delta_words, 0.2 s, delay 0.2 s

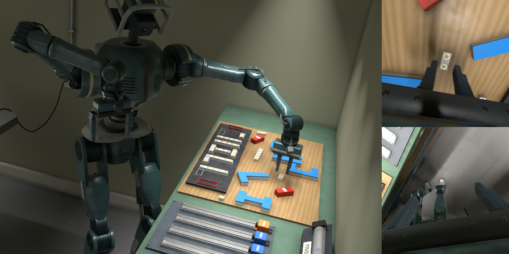R -174 689 1376, 0 100 0, -83 0 -56, 110. L 486 924 1693, 0 100 1, -93 -1 37, 31. Base. Camera 977, 5 42 91, 99 -12 0

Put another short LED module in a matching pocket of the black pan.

R right 0 L right 1 down 8 near 1 tipaway 0 B500500500
